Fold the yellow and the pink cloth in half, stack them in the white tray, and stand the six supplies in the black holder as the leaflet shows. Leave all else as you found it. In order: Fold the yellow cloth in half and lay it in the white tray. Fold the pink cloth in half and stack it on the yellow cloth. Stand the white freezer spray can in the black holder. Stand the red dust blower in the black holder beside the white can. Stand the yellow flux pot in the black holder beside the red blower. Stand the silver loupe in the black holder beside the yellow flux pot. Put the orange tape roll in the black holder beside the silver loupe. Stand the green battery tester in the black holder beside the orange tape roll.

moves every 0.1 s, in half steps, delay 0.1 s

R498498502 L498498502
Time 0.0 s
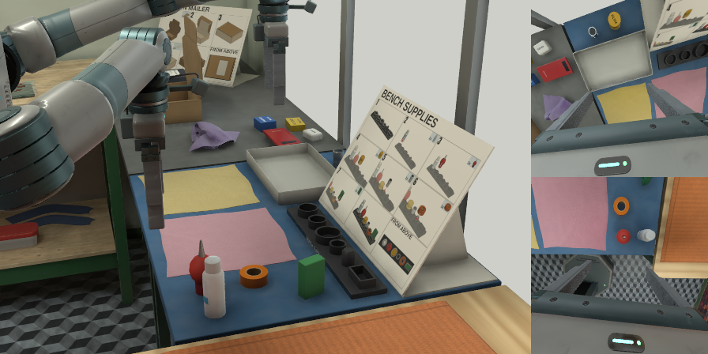C523 R452623508500600500515500401128e428568428 L503611635500600500515500401128e433557683

B504501502
B515503507
B528506514
B537508518
B538508519
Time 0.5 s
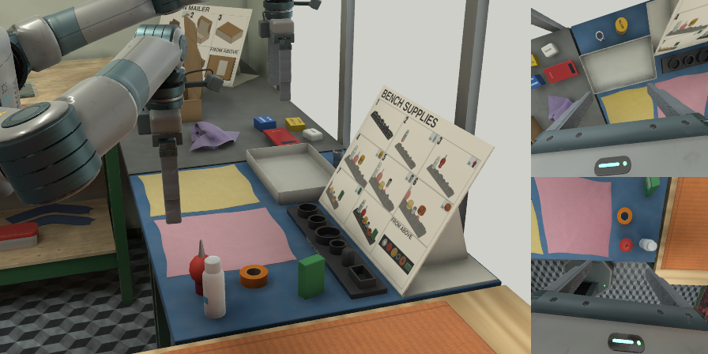C523 R461623514500600501517501402128e436568432 L508610643500600500518500402128e437557686

B533507516
B521505511
B508502504
hold
L492494496
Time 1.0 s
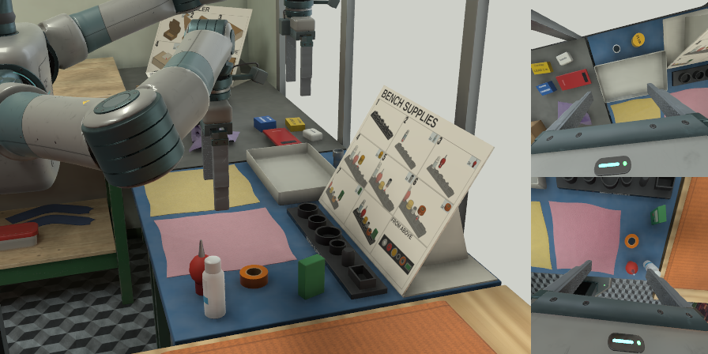C523 R475623524500600500521500402128e456568442 L518611655500600500522500402128e444556697

hold
hold
hold
hold
hold
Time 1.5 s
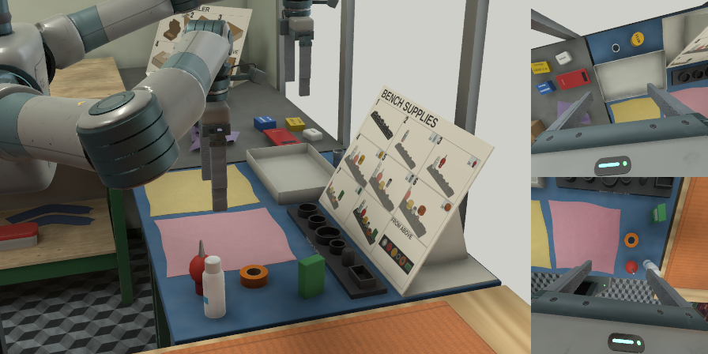C523 R475624524500600500521500402128e456568442 L517611654500600500522500402128e444557696

hold
hold
hold
E504500
E520501
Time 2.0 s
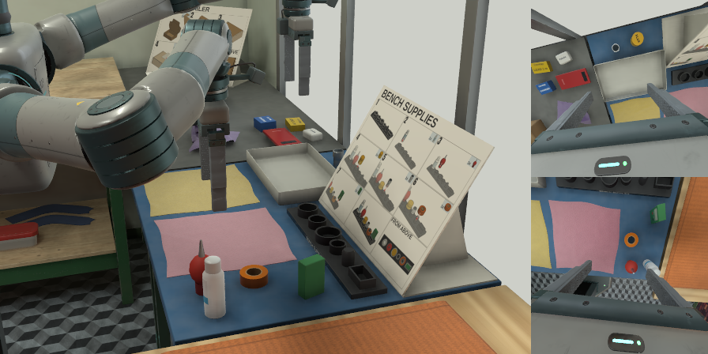C523 R475624524500600500521500402128e456568442 L517611654500600500522500402128e444557696

E541502
E553503
E544502
hold
hold
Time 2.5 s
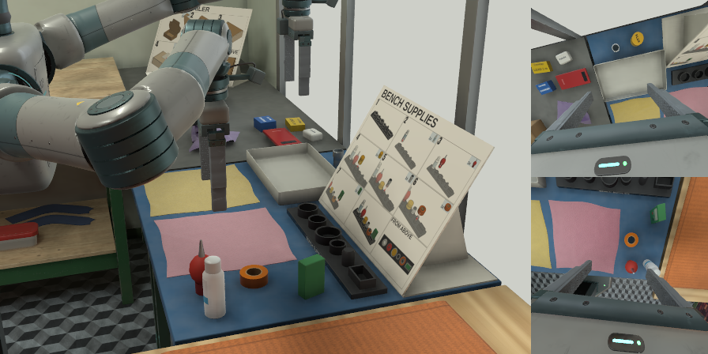C523 R475623524500600500521500402128e456568442 L517611654500600500522500402128e444557696

hold
hold
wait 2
R495500519500508500460 L479504501500508500460
R491502541500518500460 L459510499500520500460
R485506569500532500460 L432518500500534500460
